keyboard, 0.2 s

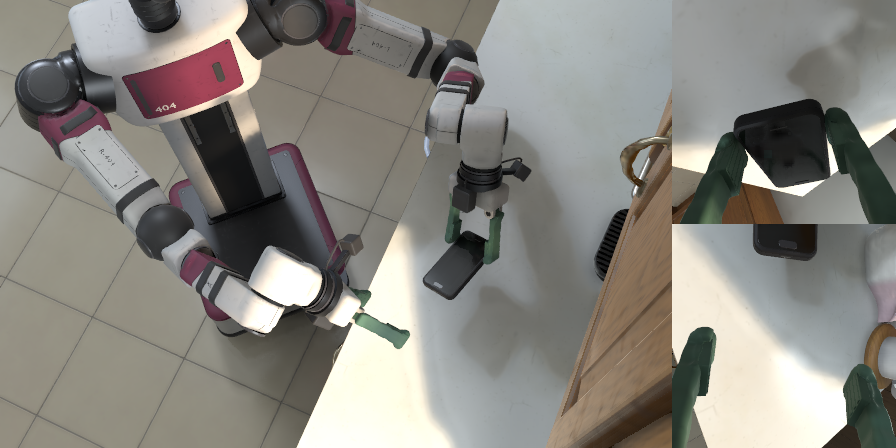R -25 1226 353, 63 77 -9, 50 -50 -71, 100. L 126 1265 486, -6 84 -54, 72 -34 -61, 63. Camera 1355, -7 92 38, 100 8 0

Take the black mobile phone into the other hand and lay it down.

L> d10 f6 w17 i3 q6 j4 x9
